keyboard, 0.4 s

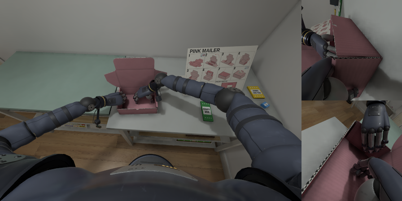R -44 640 393, 3 100 1, -100 3 -1, 80, tips 15 -1 124, 21 94 125, 3 94 125, -12 95 122, -27 94 107. L -196 625 402, 2 74 67, -100 6 -4, 6, tips 15 -37 123, 21 -58 124, 4 -59 124, -13 -59 121, -28 -59 109. Base. Head 4 58. Camera 1459, 0 85 53, 100 0 0

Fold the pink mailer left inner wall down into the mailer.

R> z4 middle 1 1 0 L> d1 f3 x6
